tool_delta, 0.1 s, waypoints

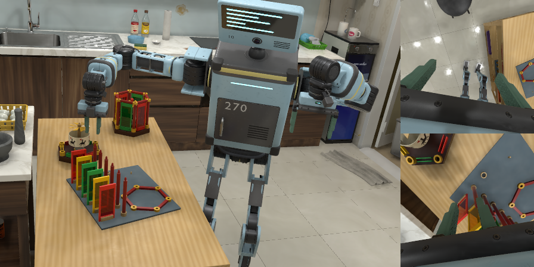R -351 809 1746, 0 100 0, 100 0 -4, 34. L 421 565 1380, 0 100 0, -99 0 15, 110. Base. Camera 1025, 5 41 91, 99 -11 0

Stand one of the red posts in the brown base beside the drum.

R483510504500500508500 L500500500500500500500 B500500500
